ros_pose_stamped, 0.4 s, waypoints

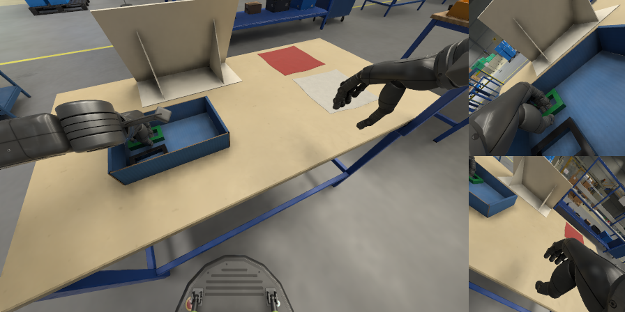R 493 -261 143, 8 4 -100, 90 43 9, 51, tips 15 14 124, 21 80 125, 4 80 125, -13 81 122, -27 83 110. L 522 256 19, 14 5 -99, -92 -35 -15, 7, tips 15 -35 124, 22 -58 126, 5 -58 125, -12 -55 122, -27 -54 109. Base. Head 0 39. Camera 212 0 374, 58 0 -82, 0 -100 0
right_pose: {position: {x: 0.4925, y: -0.2614, z: 0.1434}, orientation: {x: 0.534, y: 0.845, z: 0.037, w: 0.025}}
right_gripper: {position: 0.0515}
right_thumb: {thumb_x: 0.0146, thumb_y: 0.0136, thumb_z: 0.1243}
right_index: {index_x: 0.0212, index_y: 0.0797, index_z: 0.1253}
right_middle: {middle_x: 0.0036, middle_y: 0.0804, middle_z: 0.1250}
right_ring: {ring_x: -0.0125, ring_y: 0.0807, ring_z: 0.1216}
right_little: {little_x: -0.0275, little_y: 0.0829, little_z: 0.1095}
left_pose: {position: {x: 0.5223, y: 0.2555, z: 0.0194}, orientation: {x: -0.821, y: 0.566, z: -0.043, w: 0.059}}
left_gripper: {position: 0.0072}
left_thumb: {thumb_x: 0.0154, thumb_y: -0.0354, thumb_z: 0.1239}
left_index: {index_x: 0.0217, index_y: -0.0577, index_z: 0.1256}
left_middle: {middle_x: 0.0047, middle_y: -0.0576, middle_z: 0.1252}
left_ring: {ring_x: -0.0124, ring_y: -0.0555, ring_z: 0.1215}
left_little: {little_x: -0.0270, little_y: -0.0540, little_z: 0.1087}
base: {forward: 0.0000, left: 0.0000, turn_left: 0.000}
head: {pan: 0.000, tilt: 0.682}

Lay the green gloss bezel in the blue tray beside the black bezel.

right_pose: {position: {x: 0.4930, y: -0.2614, z: 0.1431}, orientation: {x: 0.534, y: 0.845, z: 0.037, w: 0.024}}
right_gripper: {position: 0.0519}
right_thumb: {thumb_x: 0.0148, thumb_y: 0.0134, thumb_z: 0.1243}
right_index: {index_x: 0.0212, index_y: 0.0805, index_z: 0.1253}
right_middle: {middle_x: 0.0036, middle_y: 0.0805, middle_z: 0.1250}
right_ring: {ring_x: -0.0125, ring_y: 0.0809, ring_z: 0.1216}
right_little: {little_x: -0.0275, little_y: 0.0830, little_z: 0.1095}
left_pose: {position: {x: 0.5222, y: 0.2555, z: 0.0194}, orientation: {x: -0.821, y: 0.566, z: -0.042, w: 0.059}}
left_gripper: {position: 0.0101}
left_thumb: {thumb_x: 0.0154, thumb_y: -0.0342, thumb_z: 0.1240}
left_index: {index_x: 0.0216, index_y: -0.0588, index_z: 0.1258}
left_middle: {middle_x: 0.0047, middle_y: -0.0596, middle_z: 0.1253}
left_ring: {ring_x: -0.0127, ring_y: -0.0577, ring_z: 0.1218}
left_little: {little_x: -0.0270, little_y: -0.0560, little_z: 0.1087}
base: {forward: 0.0000, left: 0.0001, turn_left: 0.000}
